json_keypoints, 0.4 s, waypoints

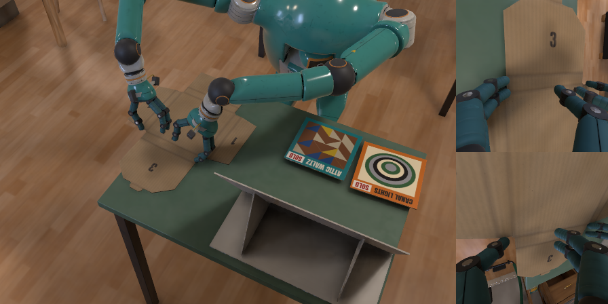R 532 -383 32, 28 33 -90, 6 93 36, 73, tips 0 -46 145, 12 44 147, -12 44 147. L 574 -251 35, 16 -40 -90, -24 -90 35, 72, tips 0 45 146, 12 -44 146, -12 -43 147. Base. Camera 1352 143 1075, -59 -21 -78, -33 95 0
{"right": {"points": [498.7, -422.2, 140.1, 529.1, -426.3, 15.2, 535.0, -339.9, 48.2], "thumb": [0.0, -45.6, 145.1], "index": [11.5, 44.2, 146.6], "middle": [-11.5, 44.2, 146.6]}, "left": {"points": [554.6, -203.2, 143.4, 563.3, -292.3, 51.2, 585.3, -209.4, 18.8], "thumb": [0.0, 45.2, 145.6], "index": [11.5, -43.9, 146.5], "middle": [-11.5, -43.2, 146.7]}, "base": [0.0, 0.0, 0.000]}

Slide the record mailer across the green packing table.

{"right": {"points": [448.6, -425.1, 142.5, 461.1, -426.9, 14.3, 475.9, -341.0, 48.8], "thumb": [0.0, -46.9, 145.1], "index": [11.5, 44.7, 146.5], "middle": [-11.5, 44.7, 146.5]}, "left": {"points": [514.5, -209.5, 143.4, 504.8, -296.9, 49.4, 525.9, -212.9, 15.3], "thumb": [0.0, 45.2, 144.9], "index": [11.5, -44.2, 146.5], "middle": [-11.5, -46.2, 146.7]}, "base": [-0.1, -0.1, 0.000]}
